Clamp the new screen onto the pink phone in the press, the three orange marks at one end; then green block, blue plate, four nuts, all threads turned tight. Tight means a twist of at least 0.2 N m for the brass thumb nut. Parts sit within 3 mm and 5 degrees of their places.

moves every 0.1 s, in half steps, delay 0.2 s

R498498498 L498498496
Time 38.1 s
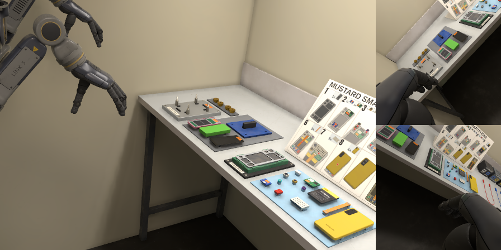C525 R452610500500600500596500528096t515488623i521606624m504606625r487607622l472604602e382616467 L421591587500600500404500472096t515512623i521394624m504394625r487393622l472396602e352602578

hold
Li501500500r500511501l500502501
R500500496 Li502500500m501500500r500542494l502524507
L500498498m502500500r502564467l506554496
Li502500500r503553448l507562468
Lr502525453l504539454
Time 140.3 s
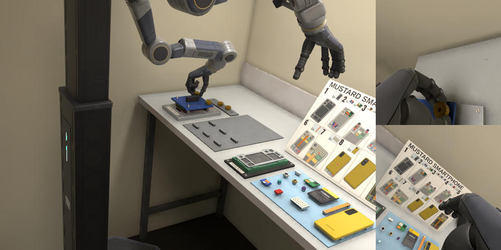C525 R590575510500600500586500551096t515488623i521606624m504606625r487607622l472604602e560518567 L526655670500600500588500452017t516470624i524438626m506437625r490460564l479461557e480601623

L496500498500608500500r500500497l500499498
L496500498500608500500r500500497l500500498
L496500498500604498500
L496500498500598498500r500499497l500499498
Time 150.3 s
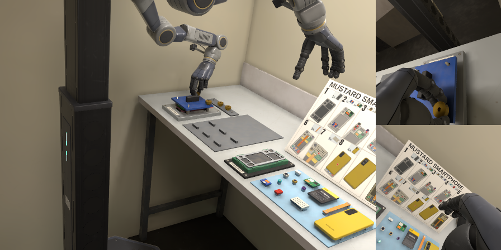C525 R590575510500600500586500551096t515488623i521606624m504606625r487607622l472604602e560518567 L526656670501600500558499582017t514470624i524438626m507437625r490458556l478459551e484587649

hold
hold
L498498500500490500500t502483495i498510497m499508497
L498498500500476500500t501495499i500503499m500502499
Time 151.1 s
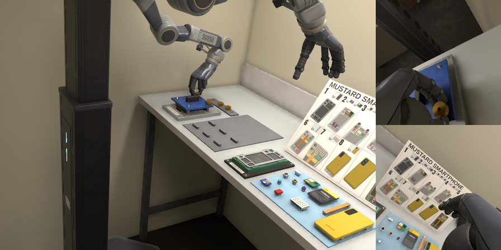C525 R590575510500600500586500551096t515488623i521606624m504606625r487607622l472604602e560518567 L526656670501600501556499583020t513471624i524437626m507435625r490458556l478459551e483588649

L498498498500392498500i499493499m500496499r500501504l500501504
L498498498500390498500t501502500i500495499m500496500l500501503
L498500496500392500500t501500500i500498499m500499500r501503504l501502506
L498500496500392500500i500501500m500501500r500501505l501501504
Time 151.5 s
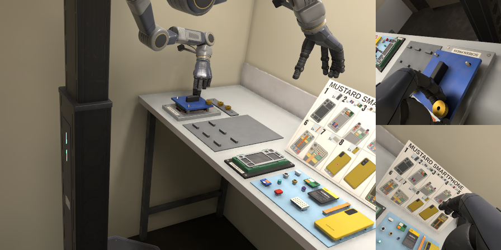C525 R590575511500600500586500551096t515488623i521606624m504606625r487607622l472604602e560518567 L526656671501600500480500598030t514476624i523431626m507431625r490458558l478459553e472598641

L498498496500392500500m500502500l501501504
L498498496500392500500r500499503
L498500498500392500500r500500502l500500502
L500500498500394500500r500500502
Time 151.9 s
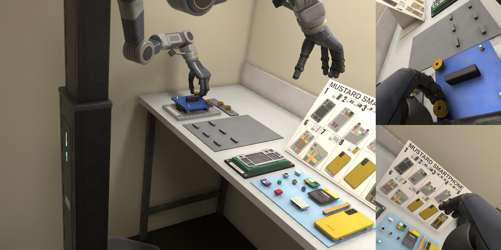C525 R590575510500600500586500551096t515488623i521606624m504606625r487607622l472604602e560518567 L526656670500600500414500551029t515475624i523431625m507431625r490460564l479461558e460607622

L500498498500402500500
L500498498500412500500
L502500496500418500500
L502500498500422500500
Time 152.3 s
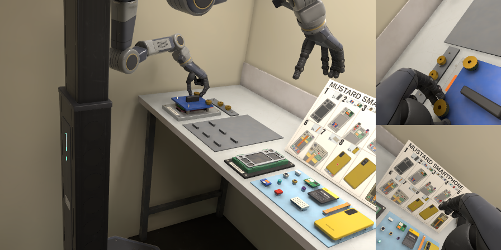C525 R590575510500600500586500551096t515488623i521606624m504606625r487607622l472604602e560518567 L525656670500600500403500475029t515475624i523431625m507431625r490460566l478461560e449608607

L502500498500424500500
L500500498500424500500
L498500498500422500500
L500498500500420500500
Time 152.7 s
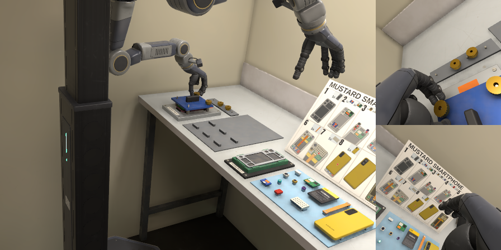C525 R590575510500600500586500551096t515488623i521606624m504606625r487607622l472604602e560518567 L526656670500600499428499430029t515475624i523431625m507431625r490460566l478461560e445608605

L500498502502414500500
L498498502502404500500
L498498502500394500500
L500498502500390500500
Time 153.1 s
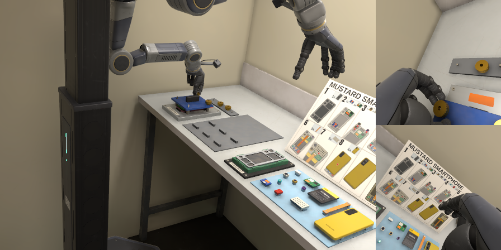C525 R590575510500600500586500551096t515488623i521606624m504606625r487607622l472604602e560518567 L526656670500600500491500400029t515475624i523431625m507431625r490460566l478461560e453608612

L500498500500390500500
L498500500498390500500
L498500500498396498500
L498498498498404498500
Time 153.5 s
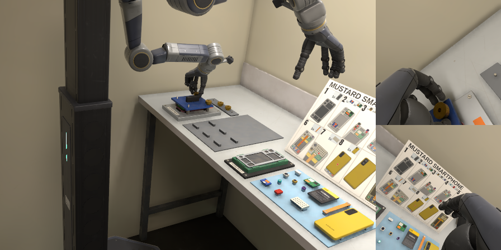C525 R590575510500600500586500551096t515488623i521606624m504606625r487607622l472604602e560518567 L526656670501600501567500426029t515475624i523431625m507431625r490460566l478461560e474604621

L498498498498432500500
L498498498498470500500
hold
hold
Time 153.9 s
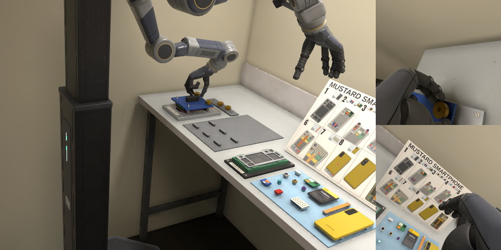C525 R590575510500600500586500551096t515488623i521606624m504606625r487607622l472604602e560518567 L527656670500600500597500477029t515475624i523431625m507431625r490460566l478461560e486598625

L498498500500502500500t500499500i500501500
Lt500491500i500509500m500509500
L498500500500504500500t500488500i500512500m500512500
L498500498500508500500t501495499i500502499m500502499
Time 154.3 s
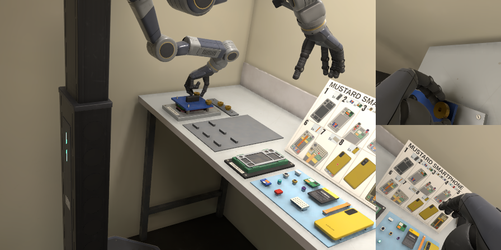C525 R590575510500600500586500551096t515488623i521606624m504606625r487607622l472604602e560518567 L526656670500600500597500478029t515475624i523431625m507431625r490460566l478461560e486598625

L496500498500512498500t502485495i499503498m499504497r500500498l501500498
L498500498500520498500t503473489i498509496m499510494r500500497
L496498500500530500500t503468486i498514495m499514494l501500497
L494498501502550502500t502470487r500500497l501500497
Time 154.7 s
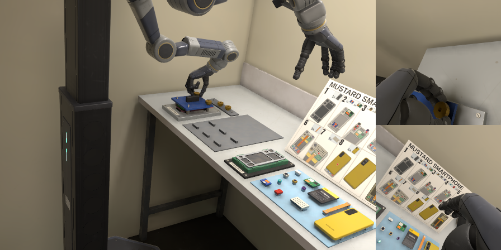C525 R590575510500600500586500551096t515488623i521606624m504606625r487607622l472604602e560518567 L526656670501600500596499472020t515471625i524436625m506436625r490460566l478461560e484599624

L494498501502570500500t502469487i498516495m500515494r500500497
L494498501500590500500l501500498
L494500501500604500500r500500497l500500498
L496500500502610500500t502468486l500500498
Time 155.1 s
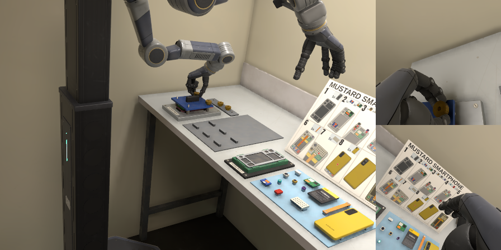C525 R590575510500600500586500551096t515488623i521606624m504606625r487607622l472604602e560518567 L527656670501600500579499439017t516469624i524437625m506437624r490460562l479461556e476603621

L496500500502610500500
L496500500502604500500r500499498l500499498
L496500500500598500500
L496500500500590500500
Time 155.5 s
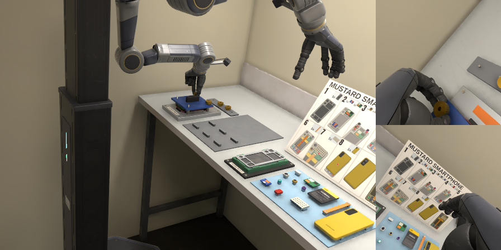C525 R590575510500600500586500551096t515488623i521606624m504606625r487607622l472604602e560518567 L526656670501600499511499401017t516469624i524437625m507437625r490460559l479461554e455608613

L496500500502582500500i497515494r500499499l500499499
L496500500502578498500
L496500500500576498500
L496500500500576500500t502469486r499499499l500499499
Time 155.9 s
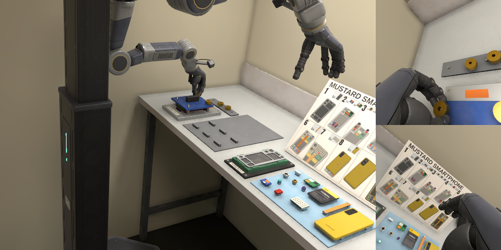C525 R590575510500600500586500551096t515488623i521606624m504606625r487607622l472604602e560518567 L526656670500600499439499420017t516469624i524437625m507437625r490459557l478459552e445608605

L498500500502576500500
L498500500502584498500
L498500500500592498500
L498500500500598500500
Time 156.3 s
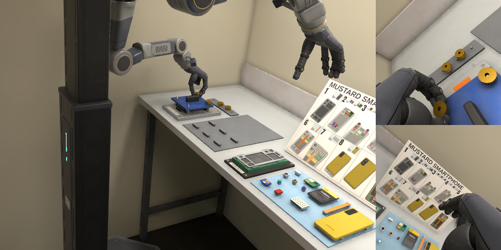C525 R590575510500600500586500551096t515488623i521606624m504606625r487607622l472604602e560518567 L526656670499600500409500460017t515469624i523437625m507437625r490458556l478458551e448608606

L498500500500606500500
L498500500500608500500e551480596
L498498500500610500500
L498498500502610500500
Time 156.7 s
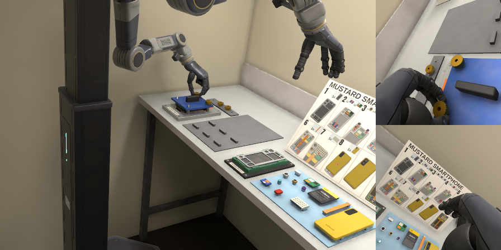C525 R590575510500600500586500551096t515488623i521606624m504606625r487607622l472604602e560518567 L526656670500600500409500542017t515469624i523437625m507437625r490458556l478458551e461606625

L498498500502610500500
L500498498502608500500t501472489i498513496m499513494r500499499
L500500498500608502500t500475490i498512496m499512494
L498500498500608502500t500472489i498514495m499513494
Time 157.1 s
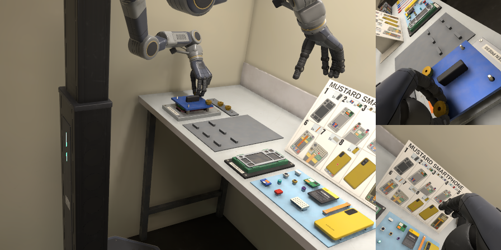C525 R590575510500600500586500551096t515488623i521606624m504606625r487607622l472604602e560518567 L526656670501600500461500592017t515469624i523437625m507437625r490458556l478458551e470599640

L498500496500608500500t499469487i498516494m499514494
L498500496500602500500
L500498496500588498500t495470487
L500498496500560498500t491471487
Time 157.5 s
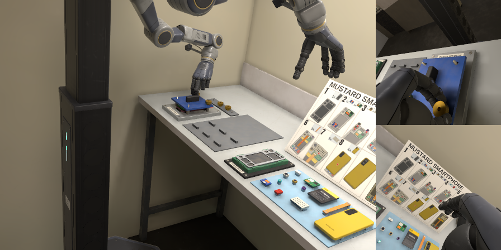C525 R590575510500600500586500551096t515488623i521606624m504606625r487607622l472604602e560518567 L526656670500600500550500587015t521468624i523438625m505437624r490457556l478458551e484587649

L503498494500526498500t490473487i498511496m501515492
hold
Lt488475488i499508497m500516492
L507498487t490479490i499505498
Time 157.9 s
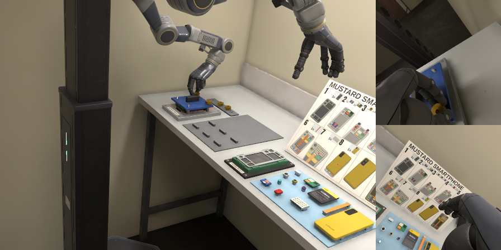C525 R590575511500600500586500551096t515488623i521606624m504606625r487607622l472604602e560518567 L525656671500600500577500564009t523464623i523442623m505437625r490457556l478458551e486587649

L509498487500494498500t494491497i500501500m499508497
L509496489500486498500t501501500i500498501m501500500
L509496489500468496500t501502500i500496501m501499500
L507498491500446496500t500503500i500496500m501498500
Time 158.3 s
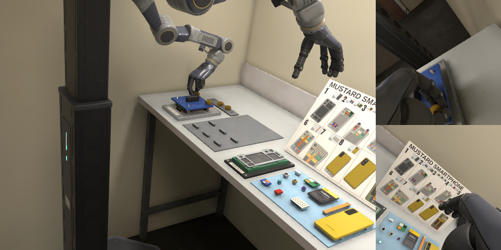C525 R589575511500600500586500551096t515488623i521606624m504606625r487607622l472604602e560518567 L525656672499600501577500564005t521461622i522446622m505436624r490457556l478458551e486586649

L505500491500422496500t499504500i500496500m500498499
L503500494500402496500t499503500i500498499m500497499
L504500496500402498500t499502500
L502498498500416498500m500499500
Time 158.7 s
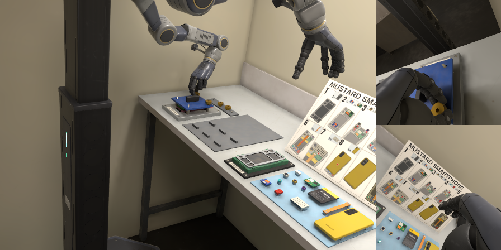C525 R590575510500600500586500551096t515488623i521606624m504606625r487607622l472604602e560518567 L526656671500600500548500588015t524466623i523439624m507433625r490457556l478458551e483588649

L502498498500444498500i499501500m500500501
Li499502500m499500501
L502500500502494500500
Li499503499m500501500
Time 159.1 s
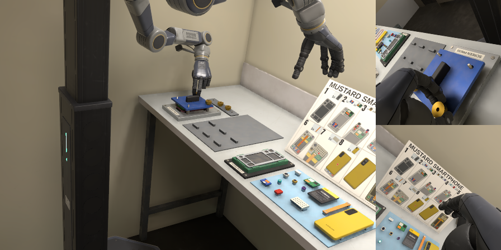C525 R589575510500600500586500551096t515488623i521606624m504606625r487607622l472604602e560518567 L525656670500600499490501600019t523468623i523437623m507431624r490457556l478458551e475595645

L500500500t500499500i499504499
Lt492506501i500496501m500504500r500503511l501503509
L502498498t492505502m500508501
L504498498500502498500t494492498i500502500m499505498r500501507l501502506
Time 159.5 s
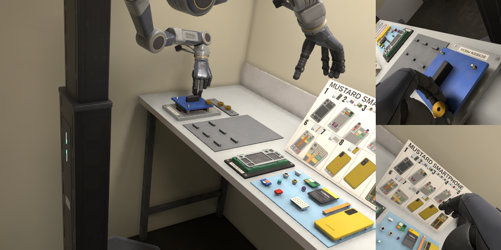C525 R590575510500600500586500551096t515488623i521606624m504606625r487607622l472604602e560518567 L526656670500600500488500599019t523468623i523436624m507432625r490457556l478458551e474595644

L502500498500506500500t500478493i499510498m499509495r500499498l500499499
L498500498500510500500t501482495i500508499m499505496r500500497l501500497
L498498498500520500500t500487496i500505499m500504498r500500497l501500497
L498498496500530500500t500485495i499507498m500505498r500500497l501499498
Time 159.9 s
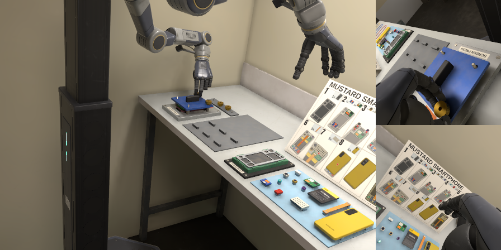C525 R590575510500600500586500551096t515488623i521606624m504606625r487607622l472604602e560518567 L527656670500600500490500599019t516470623i523435625m506437624r490459564l479461558e475595645

L500498496500542500500t500482494i499509497m500507497l500500498
L500498496500556500500t500480493i499510497m500508497r500499497l500500498
L499498494500580500500t499477491i499512496m500508497r500499497l500500498
L497498494500594500500t497474489i498514495m500508496l500499498
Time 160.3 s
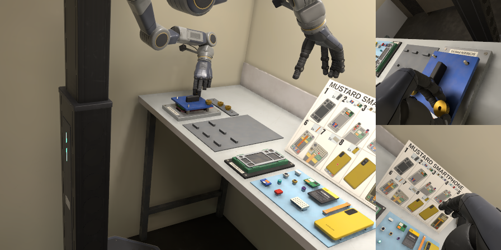C525 R590575510500600500586500551096t515488623i521606624m504606625r487607622l472604602e560518567 L527656670500600500512500599018t518469623i523435625m506437624r490459560l479460555e478592647

L498498496500582500500t494473488m501509496r500499498l500499498
L500498496500558500500t492474489r500499498
L498498496500530500500t490475489i498514495l500499499
L496498496500510500500
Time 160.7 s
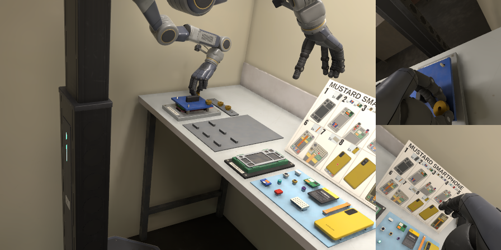C525 R590575511500600500586500551096t515488623i521606624m504606625r487607622l472604602e560518567 L527656670500600500567500574015t524467623i523436625m505438623r490459558l478459552e486586649

Lt489474489m500507497r499499499l500499499
hold
Lt492481493i499511497m500505498r500499500
Lt498495498i500503499m501502499r501500500
